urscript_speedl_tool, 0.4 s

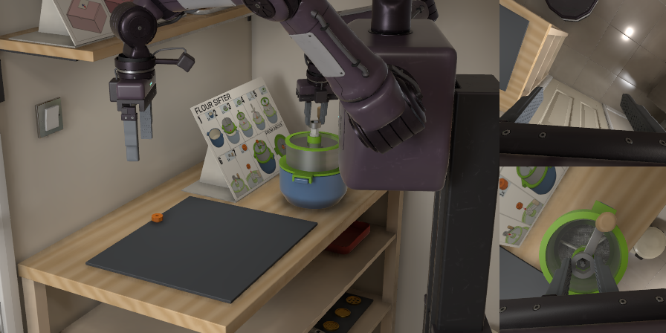R 180 685 2216, -4 97 22, 98 0 18, 31. L -194 462 1364, 0 100 0, -7 0 -100, 110. Base. Camera 927, 0 35 94, 100 0 0

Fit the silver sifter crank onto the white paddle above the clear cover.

speedl(in_tool([-0.008, -0.001, 0.033, 0.00, 0.00, 0.00]), a=5) # right
rq_move(255) # right
speedl(in_tool([0.000, 0.000, 0.000, 0.00, 0.00, 0.00]), a=5) # left
rq_move(0) # left
set_base([0.000, 0.000, 0.000])
